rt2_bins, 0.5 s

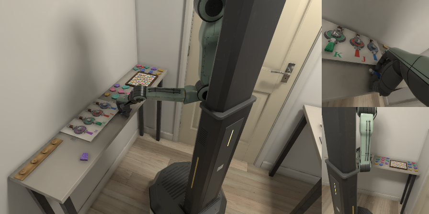R 382 288 1, 10 8 -99, 99 5 11, 9, tips 22 36 128, 23 76 131, 8 53 89, -13 48 80. Base. Camera -522 680 787, 64 -48 -60, -58 -81 3

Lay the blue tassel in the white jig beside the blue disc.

0 128 128 128 128 128 128 252 128 131 128 129 122 127 128 128 128 128 128 128 128 128 128
